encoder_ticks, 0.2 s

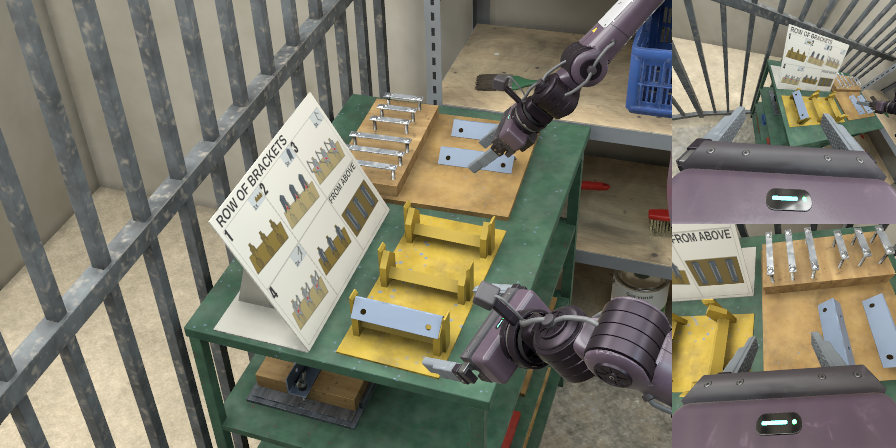R joints 14 96 -62 117 0 -29 -81, 443 -430 119, 67 -11 -73, -16 -99 0, 78. L joints -34 46 54 137 -68 8 -93, 409 283 340, 66 -55 -51, -46 -83 30, 110. Torso joints 863. Base. Camera 305 1174 1238, 21 -75 -62, -98 -20 -9
2212,3136,1345,3384,2045,1721,1130,78,1661,2573,2664,3606,1271,2138,986,110,863,0,0,2048

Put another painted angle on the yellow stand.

2185,3174,1314,3318,2106,1818,1128,78,1661,2574,2663,3606,1271,2137,986,110,863,0,0,2048
